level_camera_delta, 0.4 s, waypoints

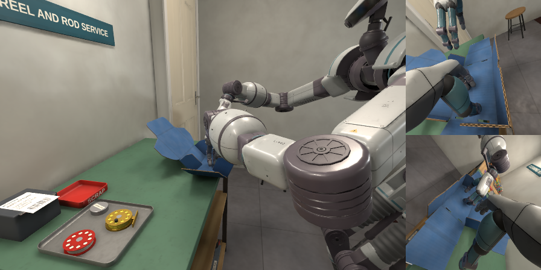R 70 269 1047, -35 93 10, -26 0 -96, 119, tips 21 -21 148, 30 137 149, 6 138 150. L 50 368 834, 0 100 0, 17 0 -99, 50, tips 21 -21 153, 30 -91 154, 6 -92 154. Base. Camera 1211, 0 27 96, 100 1 0

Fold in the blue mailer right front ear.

R591497509494500480500i500501500m500500500 L500520498500500500485t501494500i500501500m500501500 B500500500
